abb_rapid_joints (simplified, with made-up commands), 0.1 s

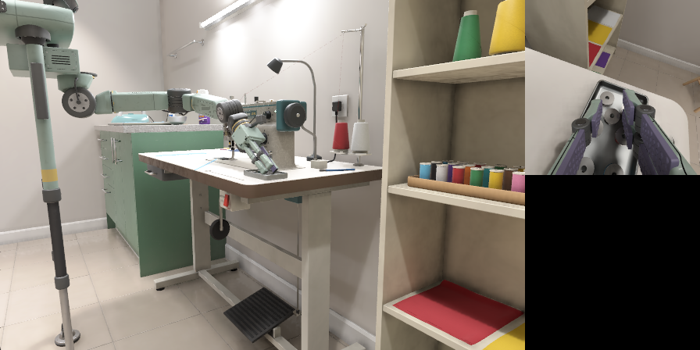R joints 9 93 100 80 98 34 -28, 651 -627 794, 14 -73 -67, -94 -31 15, 25. Torso joints 581. Base. Camera 91 -1484 923, 52 84 -15, 85 -53 -1
MoveAbsJ [9.2,93.0,99.7,80.3,98.1,33.9,-28.4], v10, fine, tool0;
g_MoveTo 25.3;
Set_torso [581.0];
Set_base [0.0,0.0,0.0];

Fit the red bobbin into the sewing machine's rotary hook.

MoveAbsJ [9.1,94.1,99.6,81.1,98.8,34.6,-30.1], v50, fine, tool0;
Set_base [-0.2,0.0,0.0];
